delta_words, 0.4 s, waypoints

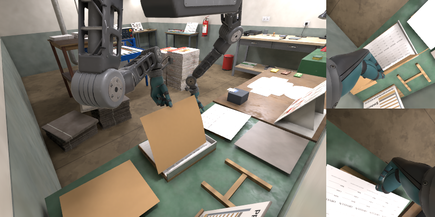R 241 611 972, 59 57 -58, -33 82 47, 7, tips 15 31 125, 16 62 126, 7 44 74, -10 40 66. L 13 364 632, 48 52 -70, 36 -85 -38, 0, tips 15 -40 125, 17 -53 126, 6 -44 67, -10 -42 59. Base. Camera 1465, -2 51 86, 100 4 0

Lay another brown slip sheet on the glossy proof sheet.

R right 15 near 12 ccw 1 close 1t500501500i499499500m500500500r500500500 L right 28 down 17 away 16 tipaway 3 tipleft 2t500491497i501508497m500500500r500500500 B500500500
